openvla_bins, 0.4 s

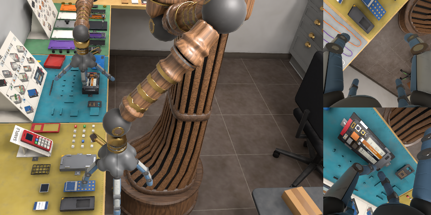R -409 -140 1734, -8 76 64, 10 65 -76, 12, tips 0 -16 179, 146 0 158, 0 15 179, -146 0 158. L -151 257 1103, -8 76 64, -9 -65 75, 195, tips 0 110 179, 110 0 179, 0 -110 179, -110 0 179. Base. Camera 1937, 9 -76 -64

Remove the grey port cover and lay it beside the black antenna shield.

126 139 138 128 127 129 15 128 128 128 128 128 128 128 128 128 128 128 128 128 128 128 128 128 128 255 128 128 128 128 128 128 128 128 128 128 128 128 128 128 128
